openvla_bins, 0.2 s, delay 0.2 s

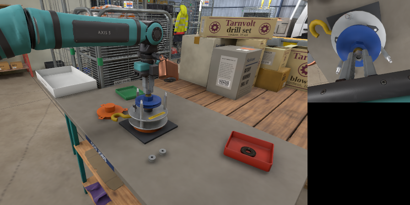R -22 -52 745, -2 90 44, 77 -26 58, 17. Base. Camera 454, 2 -90 -43

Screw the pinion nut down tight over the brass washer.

128 128 128 126 202 164 0 128 128 128
